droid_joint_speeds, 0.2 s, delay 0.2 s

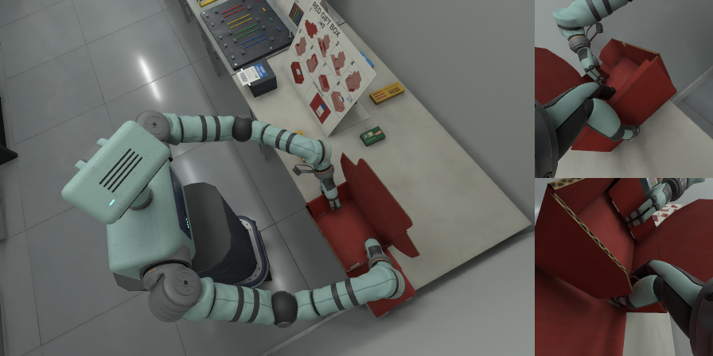R joints 50 28 4 65 94 -106 -49, 620 -262 866, 28 0 -96, 14 99 4, 0, tips 12 34 104, 17 43 104, 7 44 104. L joints 65 17 -40 72 91 -81 -8, 544 -57 878, 1 -5 -100, -19 98 -5, 45, tips 13 -16 104, 18 -73 105, 3 -74 106. Torso joints 229. Base. Camera 350 -337 1859, 1 40 -92, 95 -29 -11

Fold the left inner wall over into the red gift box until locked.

[0.00, 0.03, 0.00, 0.13, 0.09, -0.07, 0.14, 1.00, 0.000, 0.000, 0.000, 0.000, 0.000, 0.000, 0.000, 0.000, 0.000, 0.01, -0.02, 0.01, 0.01, 0.01, 0.02, 0.00, 0.67, 0.000, 0.000, 0.000, 0.000, 0.000, 0.000, 0.000, 0.000, 0.000, 0.001, 0.000, 0.000, 0.00]
